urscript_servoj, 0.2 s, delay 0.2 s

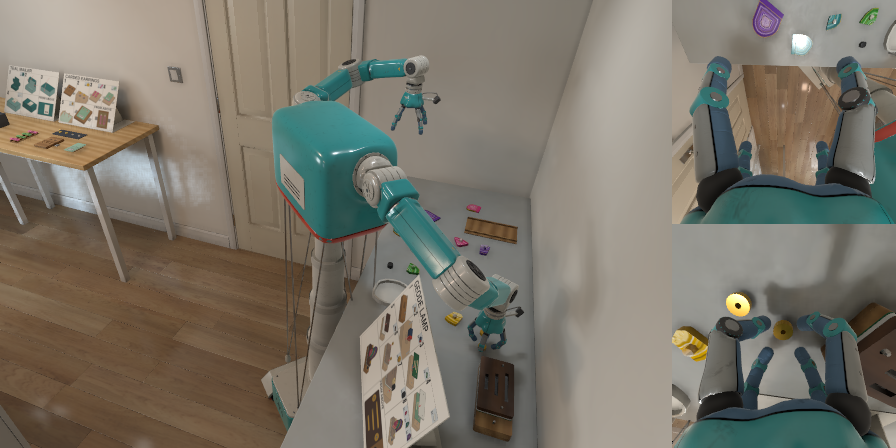R joints -3 76 -35 101 -113 57 -11, 267 -522 35, 1 1 -100, -85 -53 -1, 42, tips 0 -28 123, 28 0 123, 0 27 123, -27 0 123. L joints 88 53 -58 104 -78 104 -18, 423 175 438, 0 0 -100, 0 -100 0, 126, tips 0 73 123, 73 0 123, 0 -73 123, -73 0 123. Torso joints 646. Base. Camera -541 -1082 1058, 38 73 -57, 89 -45 2
servoj([-0.0515, 1.3332, -0.6031, 1.7554, -1.9785, 0.9919, -0.1995]) # right
rq_move(170) # right
set_thumb([0.000, -0.028, 0.123]) # right
set_index([0.028, 0.000, 0.123]) # right
set_middle([0.000, 0.027, 0.123]) # right
set_ring([-0.027, 0.000, 0.123]) # right
servoj([1.5293, 0.9237, -1.0039, 1.8149, -1.3550, 1.8198, -0.3208]) # left
rq_move(0) # left
set_thumb([0.000, 0.073, 0.123]) # left
set_index([0.073, 0.000, 0.123]) # left
set_middle([0.000, -0.073, 0.123]) # left
set_ring([-0.073, 0.000, 0.123]) # left
set_torso([0.646])
set_base([0.000, 0.000, 0.0000])

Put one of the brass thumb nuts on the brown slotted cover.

servoj([-0.0364, 1.2814, -0.6285, 1.6984, -2.0075, 0.9767, -0.2184]) # right
set_index([0.028, 0.000, 0.124]) # right
set_middle([0.000, 0.028, 0.123]) # right
set_base([0.000, 0.000, -0.0001])
